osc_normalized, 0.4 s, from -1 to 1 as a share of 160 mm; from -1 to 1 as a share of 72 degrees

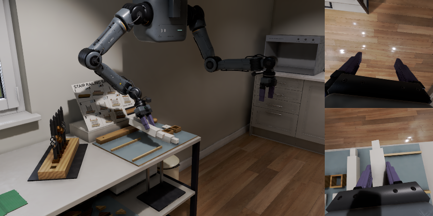R 164 -240 129, 56 5 -82, 18 -98 6, 40. L 550 331 276, 0 0 -100, 0 100 0, 94. Camera 1301 -1176 698, -71 64 -30, 67 74 0

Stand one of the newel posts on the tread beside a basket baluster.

[-0.021, -0.534, 0.114, -0.103, 0.178, 0.084, 0.40, 0.000, 0.000, 0.000, 0.000, 0.000, 0.000, -1.00]
